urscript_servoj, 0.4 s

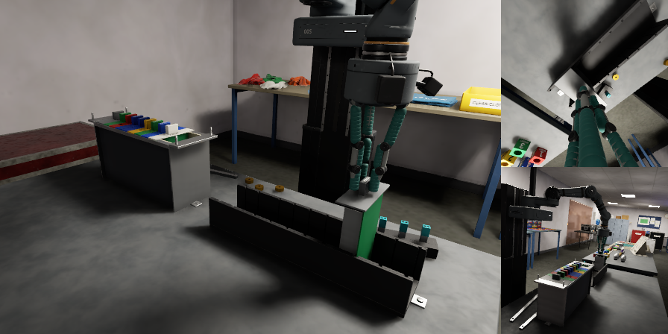R joints -10 -31 70 74 -11 42 30, 550 320 191, 0 -1 -100, 0 -100 1, 21. Torso joints 971. Base. Camera 1069 476 408, -74 -57 -36, -62 79 2
servoj([-0.1783, -0.5407, 1.2180, 1.2967, -0.1954, 0.7365, 0.5319])
rq_move(214)
set_torso([0.971])
set_base([0.000, 0.000, 0.0000])

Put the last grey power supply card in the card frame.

servoj([-0.1770, -0.5432, 1.2086, 1.3032, -0.1964, 0.7392, 0.5328])
rq_move(255)
set_base([0.000, 0.000, 0.0002])
